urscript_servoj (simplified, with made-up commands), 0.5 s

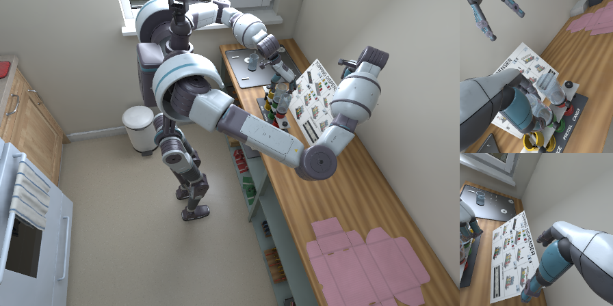R joints 79 48 -53 97 83 -77 -8, 724 -194 1230, 1 -1 -100, 64 77 0, 119, tips 21 -14 152, 30 130 154, 6 130 155. L joints 78 44 -79 127 50 -70 47, 538 1 1068, 1 0 -100, -79 61 0, 49, tips 21 -22 154, 30 -90 154, 6 -93 154. Torso joints 562. Base. Camera -134 -870 2012, 24 51 -83, 94 -34 7
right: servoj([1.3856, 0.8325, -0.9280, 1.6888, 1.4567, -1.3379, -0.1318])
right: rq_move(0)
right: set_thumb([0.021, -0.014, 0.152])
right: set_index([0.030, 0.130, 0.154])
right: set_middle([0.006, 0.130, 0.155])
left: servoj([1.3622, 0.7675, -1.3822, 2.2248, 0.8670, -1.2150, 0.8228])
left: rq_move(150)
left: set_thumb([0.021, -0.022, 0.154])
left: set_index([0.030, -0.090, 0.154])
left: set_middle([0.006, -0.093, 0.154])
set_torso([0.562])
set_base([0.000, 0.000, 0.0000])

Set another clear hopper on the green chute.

right: servoj([1.3860, 0.8319, -0.9280, 1.6877, 1.4568, -1.3381, -0.1322])
left: servoj([1.3530, 0.7676, -1.3861, 2.2224, 0.8550, -1.2103, 0.8223])
left: rq_move(181)
left: set_thumb([0.022, -0.026, 0.153])
left: set_index([0.030, -0.088, 0.154])
left: set_middle([0.006, -0.091, 0.154])
